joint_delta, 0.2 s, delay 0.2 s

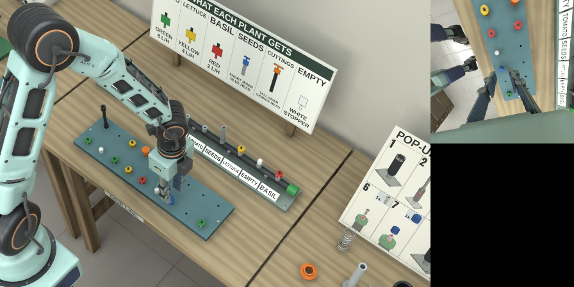R joints -12 29 -30 126 28 31 50, 400 -95 78, 0 0 -100, 100 1 0, 34. Torso joints 416. Base. Camera -144 -575 1290, 49 33 -81, 62 -78 6

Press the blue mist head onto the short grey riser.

R504507505500504496496500 B500500500
